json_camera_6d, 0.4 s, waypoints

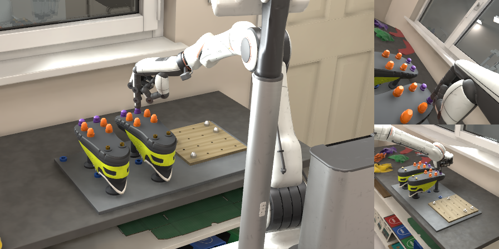R -150 -66 1951, -35 79 50, -88 -46 11, 0, tips 30 63 114, 25 67 176, 9 62 106, -14 57 94, -31 55 85. Base. Camera 981, 4 -90 -44
{"arm": {"position": [-0.150, -0.066, 1.951], "rotation": [-0.320, 0.398, -0.860, -0.880, -0.461, 0.115], "gripper": 0.000, "thumb": [0.030, 0.063, 0.114], "index": [0.025, 0.067, 0.176], "middle": [0.009, 0.062, 0.106], "ring": [-0.014, 0.057, 0.094], "little": [-0.031, 0.055, 0.085]}, "base": [0.000, 0.000, 0.000]}

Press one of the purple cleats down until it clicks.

{"arm": {"position": [-0.155, -0.072, 1.945], "rotation": [-0.318, 0.394, -0.862, -0.892, -0.433, 0.131], "gripper": 0.000, "thumb": [0.031, 0.063, 0.114], "index": [0.024, 0.068, 0.177], "middle": [0.009, 0.061, 0.106], "ring": [-0.014, 0.057, 0.094], "little": [-0.031, 0.055, 0.085]}, "base": [0.000, 0.000, 0.000]}
